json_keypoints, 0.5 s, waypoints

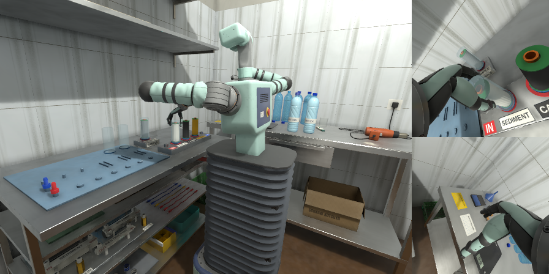R 270 -506 313, 0 0 -100, 50 -87 1, 81, tips 13 -10 103, 18 89 104, 3 90 105. L 447 14 150, 0 0 -100, -98 -22 0, 51, tips 13 -8 105, 20 -71 105, 5 -72 105. Base. Camera -303 924 393, 49 -83 -26, -86 -51 3
{"right": {"points": [269.1, -505.7, 433.2, 244.5, -462.6, 313.0, 294.8, -549.7, 313.5], "thumb": [12.6, -10.4, 103.3], "index": [17.8, 89.0, 104.3], "middle": [3.4, 89.6, 105.3]}, "left": {"points": [446.5, 14.5, 269.9, 412.1, 6.3, 150.0, 481.0, 21.6, 149.9], "thumb": [13.2, -8.0, 104.9], "index": [20.2, -70.7, 105.5], "middle": [4.8, -71.6, 105.5]}, "base": [0.0, 0.0, 0.000]}

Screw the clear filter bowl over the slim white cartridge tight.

{"right": {"points": [269.0, -505.1, 433.5, 244.4, -462.0, 313.2, 294.7, -549.1, 313.8]}, "left": {"points": [446.8, 14.8, 269.2, 425.8, 33.5, 149.2, 466.7, -4.7, 149.2], "thumb": [14.8, -34.7, 100.0], "index": [18.9, -56.5, 103.7], "middle": [4.8, -57.3, 102.7]}, "base": [-0.1, 0.1, 0.000]}
